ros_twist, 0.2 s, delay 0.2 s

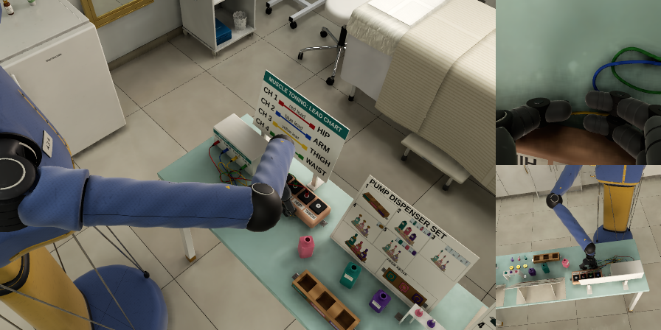R 819 -130 825, 5 -12 -99, -40 91 -13, 14, tips 0 -19 158, 15 17 160, -15 17 160. Base. Camera 344 -920 2337, 24 55 -80, 92 -39 0

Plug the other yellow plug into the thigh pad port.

twist: {linear: {x: -0.068, y: -0.033, z: 0.005}, angular: {x: -0.11, y: -0.02, z: -0.35}}
gripper: {position: 0.023}
thumb: {thumb_x: 0.000, thumb_y: 0.006, thumb_z: 0.001}
index: {index_x: 0.000, index_y: 0.000, index_z: 0.000}
middle: {middle_x: 0.000, middle_y: -0.007, middle_z: 0.004}
cmd_vel: {linear: {x: 0.000, y: 0.000}, angular: {z: 0.00}}
